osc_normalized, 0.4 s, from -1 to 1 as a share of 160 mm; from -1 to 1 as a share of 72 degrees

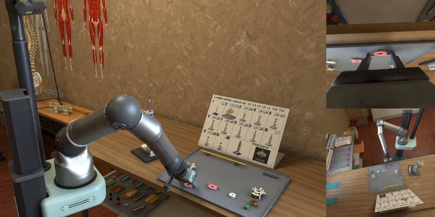R 473 -164 21, 56 25 -79, -41 91 0, 57. Base. Camera -198 -1058 754, 49 81 -33, 85 -52 -1

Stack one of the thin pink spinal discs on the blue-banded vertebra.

[0.001, 0.005, -0.006, 0.000, 0.000, 0.000, 0.39, 0.000, 0.000, 0.000]
